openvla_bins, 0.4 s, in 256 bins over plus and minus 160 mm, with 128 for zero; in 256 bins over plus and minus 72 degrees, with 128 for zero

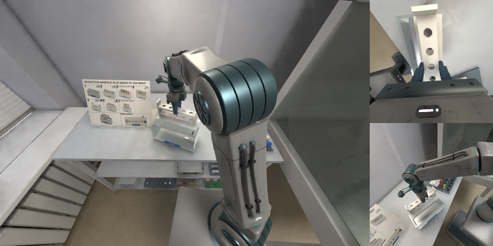R -39 -70 640, 0 67 74, 37 -69 62, 36. Base. Camera 640, 0 -68 -74

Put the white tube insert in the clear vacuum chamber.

117 153 114 128 127 127 59 128 128 128
